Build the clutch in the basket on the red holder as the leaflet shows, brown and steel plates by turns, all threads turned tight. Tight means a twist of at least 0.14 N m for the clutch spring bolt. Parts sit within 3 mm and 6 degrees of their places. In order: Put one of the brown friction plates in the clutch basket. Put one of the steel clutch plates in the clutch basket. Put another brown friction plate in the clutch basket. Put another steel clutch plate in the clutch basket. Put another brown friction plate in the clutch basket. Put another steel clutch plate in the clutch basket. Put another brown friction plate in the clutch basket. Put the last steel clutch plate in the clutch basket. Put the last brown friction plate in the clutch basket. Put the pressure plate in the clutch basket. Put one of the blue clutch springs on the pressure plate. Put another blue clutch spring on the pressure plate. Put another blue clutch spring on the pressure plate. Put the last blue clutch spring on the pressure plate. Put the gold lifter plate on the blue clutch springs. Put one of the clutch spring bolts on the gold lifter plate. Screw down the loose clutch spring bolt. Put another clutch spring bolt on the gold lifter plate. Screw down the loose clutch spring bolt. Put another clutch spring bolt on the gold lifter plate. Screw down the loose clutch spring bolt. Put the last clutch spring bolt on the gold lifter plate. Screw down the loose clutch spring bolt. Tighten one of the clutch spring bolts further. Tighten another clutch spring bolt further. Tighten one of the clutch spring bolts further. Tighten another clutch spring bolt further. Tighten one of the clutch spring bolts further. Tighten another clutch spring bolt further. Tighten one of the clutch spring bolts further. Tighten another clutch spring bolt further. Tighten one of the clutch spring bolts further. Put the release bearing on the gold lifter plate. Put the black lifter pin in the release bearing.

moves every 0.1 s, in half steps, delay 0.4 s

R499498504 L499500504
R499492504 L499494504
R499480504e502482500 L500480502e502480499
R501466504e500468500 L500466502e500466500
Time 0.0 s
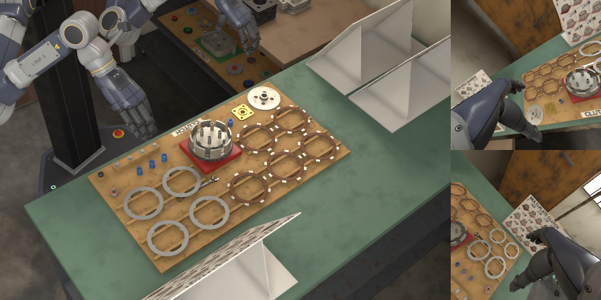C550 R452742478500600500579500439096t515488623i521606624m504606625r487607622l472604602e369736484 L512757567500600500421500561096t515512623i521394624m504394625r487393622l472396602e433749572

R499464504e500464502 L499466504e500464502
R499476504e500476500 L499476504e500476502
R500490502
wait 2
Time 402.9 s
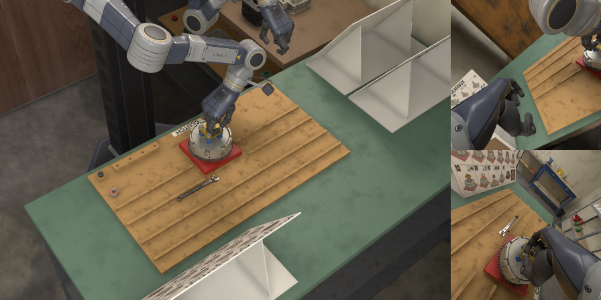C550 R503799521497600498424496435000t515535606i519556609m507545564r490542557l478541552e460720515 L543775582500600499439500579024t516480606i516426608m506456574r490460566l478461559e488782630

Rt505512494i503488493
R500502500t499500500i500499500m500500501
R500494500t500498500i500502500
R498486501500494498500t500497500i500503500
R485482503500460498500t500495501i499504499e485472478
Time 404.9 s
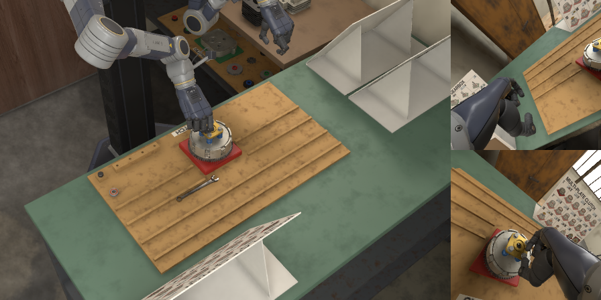C550 R491798522502600497553496415006t517532606i518562608m506543574r490540566l479539559e436702498 L543775582500600500439500579024t516480606i516426608m506456574r490460566l478461559e488782630

Rt501504500i501496500
R498502500502500500500t501505500i501495500
hold
R500502502t500498500i500495500
R500504500i500495500
R500504500t500498500i500500499
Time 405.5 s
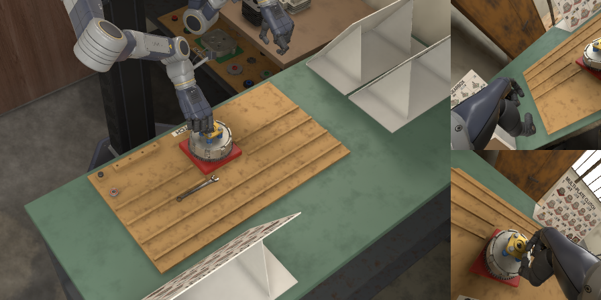C550 R491799522502600497553496415003t517534606i518561608m506543574r490540566l479539559e435704498 L543775582500600500439500579024t516480606i516426608m506456574r490460566l478461559e488782630

R498504501500502500500t501504498i501498498m500500499r500500499l500500499
R497506503500506500500t501507498i501497499m500500498r500500498l500500498
R499504504500516500500i500496499m500500497r500500497
R499504504500526500500t500506498l500501498
R499504504502530500500t501506497i501494497m500500498e520520509
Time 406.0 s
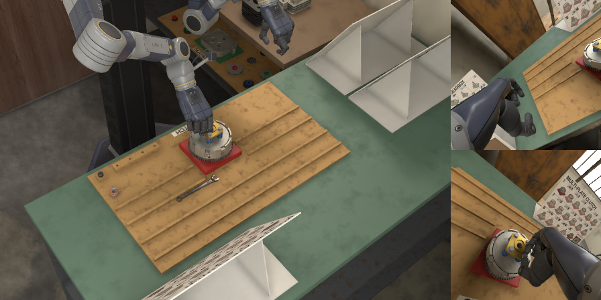C550 R491799522502600497553497415002t518533606i519555607m506543574r490540566l479539559e435704497 L543775582500600500439500579024t516480606i516426608m506456574r490460566l478461559e488782630

R500504502501532502500t501507497r499501499l501501499
R498504501500532502500
R498504501500534500500t502508496i501492496m500500499r500501499l500500499
R500504502500534500500e520520511
R500504502500530500500t503509495i502491495m500500499r500500499l500500499
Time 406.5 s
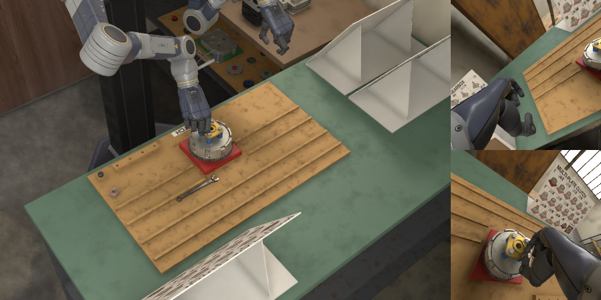C550 R491799522501600497535497406000t517535606i519556608m506543570r490540563l478540557e438708499 L543775582500600500439500579024t516480606i516426608m506456574r490460566l478461559e488782630

R498504501500518500500
Rt503510495i502490494m500500499r500500499
hold
R500504502500502500500t502512494i501489494m500501499r500500499l501500499
hold
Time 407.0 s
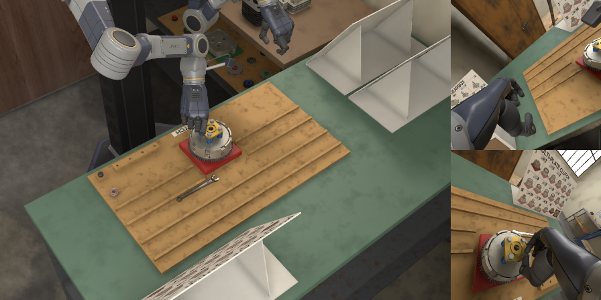C550 R491799522500600496507496400000t517535606i519556608m506543569r490541561l478540555e442713501 L543775582500600499439500579024t516480606i516426608m506456574r490460566l478461559e488782630

R500504502500504500500t503513493i503488493m500500499r500501499l500500499
R500504502502514500500
R500504502502526500500t503514493i503487492m500500499r500501499
R500504502500532500500e518518512
R500504502500532500500t504515492i503486491m500500499r500500499l500501499
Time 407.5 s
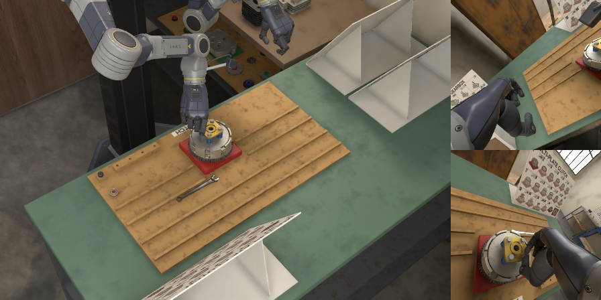C550 R491799522500600496506496400000t517535606i519556608m506544568r490541560l479540555e443714501 L543775582500600500439500579024t516480606i516426608m506456574r490460566l478461559e488782630

R500504502500532500500
R500504502500532500500t505516491i504485490m500500499
R500504502500534500500e514514512
R500504502500532500500t505517490i504484489r500500499
R500504502500520500500
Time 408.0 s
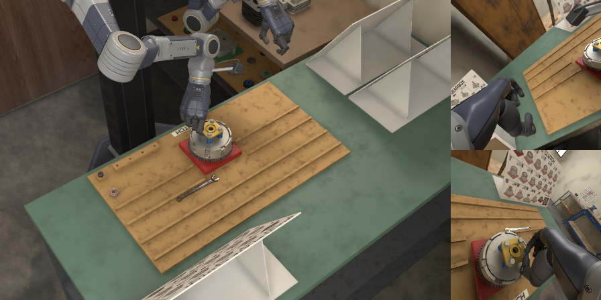C550 R491799523499600497481497402000t516535606i519556608m506544566r490542559l478541553e445717503 L543775582500600499439500579024t516480606i516426608m506456574r490460566l478461559e488782630

Rt506518489i504483488m500500499l501500499
hold
Rt506520488i504482487m500501499r499501499
R500504500500504500500
R500504500500514500500t506521487i504481486m500500499
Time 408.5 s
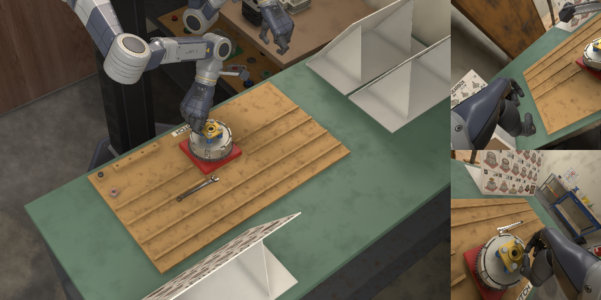C550 R491799523499600497458496409000t515535606i519556608m506544566r490542558l478541553e448721505 L543775582500600499439500579024t516480606i516426608m506456574r490460566l478461559e488782630

R500504500500526500500
R500504500502532500500t507522486i504480485m500500499r500500499l500501499
R500504500502534500500
R500504500500534500500e508510508
R500504500500532500500
R500504500500532500500
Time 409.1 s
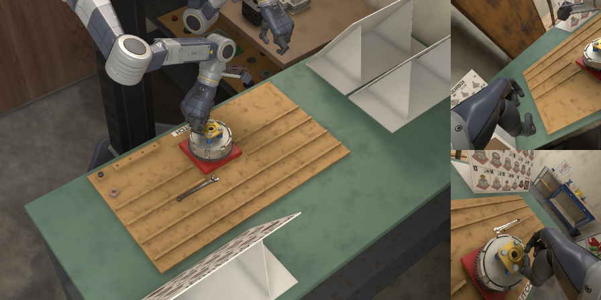C550 R491799523498600497447496415000t514535606i519556608m506544564r490543557l479541552e448722506 L543775582500600499439500579024t516480606i516426608m506456574r490460566l478461559e488782630

R500504500500532500500
R500504498500520500500
R500504498
R500504498498504500500
Rt509521485m500500499r500501499
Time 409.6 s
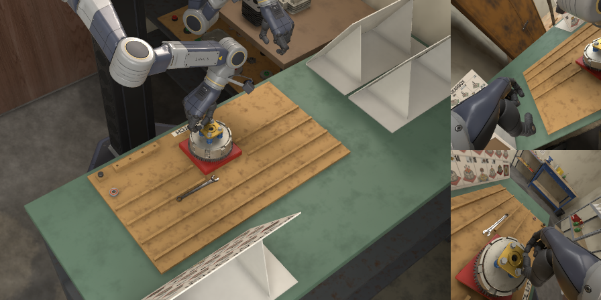C550 R490799523497600498426496433000t514536605i519556608m506545563r490543557l478542551e450726508 L543775582500600499439500579024t516480606i516426608m506456574r490460566l478461559e488782630

hold
Rt508517490i503484490
Rt503506497i501494497m500500501r500499500
R500502498500502502500t500499500i500501500
R500494498500500502500t500498500i500502500e508490502
R500486498500494500500t500496500i499504500e511472498
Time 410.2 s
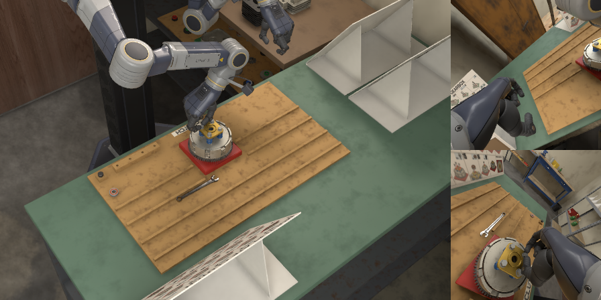C550 R490799523498600498421497439000t514536606i519556608m507545562r490543556l478542551e449727508 L543775582500600499439500579024t516480606i516426608m506456574r490460566l478461559e488782630

R503482495498460500500t500495501i499504500e504452491
R502484492498422500500t502498500i500504500m500499504r500498502l501498502e494446484
R502490492500406500500t503500500i500502500m500500506r500498506l500499503e480452479
R502496492500402500500t503501500m500500506r500500505l501498505e469464476
R504498491500400500500m500500506r500500503l500499504
R506500491500400500500t501500500m500499505r500500502l500500503
